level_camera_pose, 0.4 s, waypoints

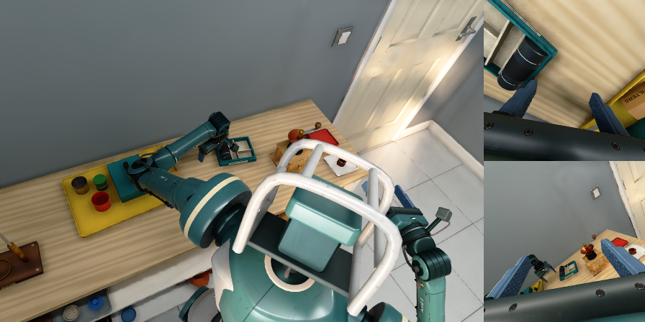R 451 692 475, -25 7 97, 91 36 21, 110. L 2 1045 832, -11 98 15, -69 4 -72, 82. Base. Camera 1129, 10 79 61, 99 -12 0
R613673369475507597591536521110 L501761458489598515431504428082 B500500500

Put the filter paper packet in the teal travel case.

L489761448501600508466508406082
